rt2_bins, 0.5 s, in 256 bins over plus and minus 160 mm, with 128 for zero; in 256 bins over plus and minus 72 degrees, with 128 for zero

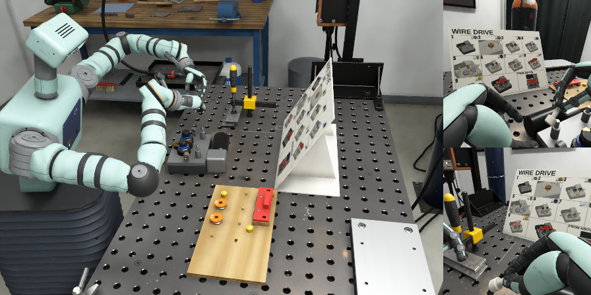R 528 96 159, 7 70 -71, 100 -10 0, 0, tips 13 35 104, 17 42 104, 4 47 106. L 521 188 161, -13 -74 -66, -97 23 -6, 18, tips 13 -18 104, 13 -60 106, 5 -36 62. Camera 640 -1134 814, -2 83 -55, 100 -1 -5

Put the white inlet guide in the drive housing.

0 119 150 128 133 127 128 255 128 128 128 128 128 128 128 128 128 128 126 127 120 135 139 197 128 128 128 128 128 128 128 128 128
